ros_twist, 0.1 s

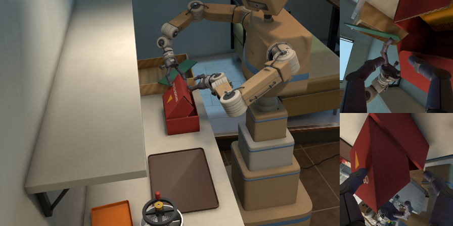R 459 -123 975, -17 65 -74, -71 -60 -36, 104, tips 0 -62 146, 0 59 146. L 388 -66 999, 47 -79 -41, 73 60 -32, 43, tips 0 30 146, 0 -29 147. Base. Camera 623 1707 2049, -5 -82 -57, -99 12 -9

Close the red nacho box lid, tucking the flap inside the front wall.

right_twist: {linear: {x: -0.008, y: -0.012, z: -0.028}, angular: {x: -0.21, y: -0.40, z: 0.36}}
right_gripper: {position: 0.103}
right_thumb: {thumb_x: 0.000, thumb_y: 0.000, thumb_z: 0.000}
right_index: {index_x: 0.000, index_y: 0.000, index_z: 0.000}
left_twist: {linear: {x: -0.025, y: -0.004, z: -0.067}, angular: {x: 0.00, y: 0.00, z: 0.00}}
left_gripper: {position: 0.045}
left_thumb: {thumb_x: 0.000, thumb_y: 0.000, thumb_z: 0.000}
left_index: {index_x: 0.000, index_y: 0.000, index_z: 0.000}
cmd_vel: {linear: {x: 0.000, y: 0.000}, angular: {z: 0.00}}
